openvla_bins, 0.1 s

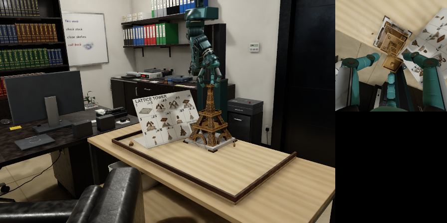R 240 -153 1422, 5 96 27, -65 -17 74, 64, tips 0 -40 152, 36 21 152, -35 20 153. Base. Camera 594, -4 -96 -26

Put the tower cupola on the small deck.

128 125 127 128 128 128 110 128 128 128 128 128 128 128 128 128 128 128 128
